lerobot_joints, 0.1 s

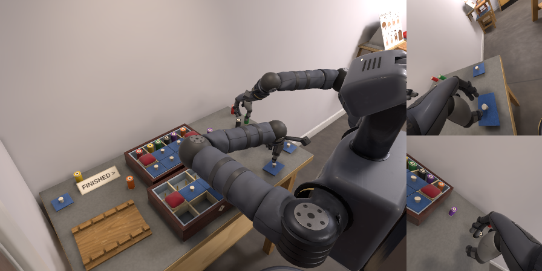R joints 96 57 -89 116 -119 79 -111, 547 -235 152, 0 0 -100, 99 -14 0, 28, tips 15 25 124, 24 68 125, 6 68 125, -10 40 66, -21 39 60. L joints 90 -1 -98 108 59 -55 51, 345 -200 65, 1 0 -100, -36 93 0, 28, tips 15 -26 124, 24 -69 125, 6 -69 126, -10 -40 66, -22 -39 59. Torso joints 647. Base. Camera 11 584 776, 55 -58 -60, -73 -69 0
{"right_j1.pos": 95.7, "right_j2.pos": 56.9, "right_j3.pos": -89.4, "right_j4.pos": 115.9, "right_j5.pos": -119.0, "right_j6.pos": 79.3, "right_j7.pos": -110.9, "right_grip.pos": 30, "right_thumb_x.pos": 14.7, "right_thumb_y.pos": 24.9, "right_thumb_z.pos": 124.4, "right_index_x.pos": 23.5, "right_index_y.pos": 68.3, "right_index_z.pos": 125.2, "right_middle_x.pos": 6.0, "right_middle_y.pos": 68.4, "right_middle_z.pos": 125.0, "right_ring_x.pos": -9.9, "right_ring_y.pos": 40.4, "right_ring_z.pos": 66.3, "right_little_x.pos": -21.1, "right_little_y.pos": 38.9, "right_little_z.pos": 59.8, "left_j1.pos": 90.0, "left_j2.pos": -0.9, "left_j3.pos": -98.4, "left_j4.pos": 107.7, "left_j5.pos": 59.1, "left_j6.pos": -55.5, "left_j7.pos": 50.5, "left_grip.pos": 29, "left_thumb_x.pos": 14.9, "left_thumb_y.pos": -25.7, "left_thumb_z.pos": 124.3, "left_index_x.pos": 23.5, "left_index_y.pos": -68.7, "left_index_z.pos": 125.5, "left_middle_x.pos": 5.9, "left_middle_y.pos": -68.6, "left_middle_z.pos": 125.8, "left_ring_x.pos": -9.6, "left_ring_y.pos": -40.0, "left_ring_z.pos": 66.1, "left_little_x.pos": -21.6, "left_little_y.pos": -39.5, "left_little_z.pos": 59.2, "t1.pos": 646.8, "forward.pos": 0.0, "left.pos": 0.0, "turn_left.pos": 0.0}

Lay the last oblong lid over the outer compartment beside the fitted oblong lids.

{"right_j1.pos": 95.7, "right_j2.pos": 56.9, "right_j3.pos": -89.4, "right_j4.pos": 115.8, "right_j5.pos": -119.0, "right_j6.pos": 79.3, "right_j7.pos": -110.9, "right_grip.pos": 30, "right_thumb_x.pos": 14.7, "right_thumb_y.pos": 25.0, "right_thumb_z.pos": 124.4, "right_index_x.pos": 23.5, "right_index_y.pos": 68.2, "right_index_z.pos": 124.9, "right_middle_x.pos": 5.9, "right_middle_y.pos": 68.5, "right_middle_z.pos": 125.0, "right_ring_x.pos": -10.0, "right_ring_y.pos": 40.3, "right_ring_z.pos": 66.0, "right_little_x.pos": -21.6, "right_little_y.pos": 38.9, "right_little_z.pos": 60.1, "left_j1.pos": 90.0, "left_j2.pos": -0.9, "left_j3.pos": -98.5, "left_j4.pos": 107.5, "left_j5.pos": 59.6, "left_j6.pos": -55.1, "left_j7.pos": 49.7, "left_grip.pos": 29, "left_thumb_x.pos": 14.7, "left_thumb_y.pos": -25.9, "left_thumb_z.pos": 124.4, "left_index_x.pos": 23.5, "left_index_y.pos": -68.9, "left_index_z.pos": 125.5, "left_middle_x.pos": 5.8, "left_middle_y.pos": -68.6, "left_middle_z.pos": 125.7, "left_ring_x.pos": -9.7, "left_ring_y.pos": -40.0, "left_ring_z.pos": 65.5, "left_little_x.pos": -21.7, "left_little_y.pos": -39.6, "left_little_z.pos": 59.2, "t1.pos": 646.8, "forward.pos": 0.0, "left.pos": 0.0, "turn_left.pos": 0.0}
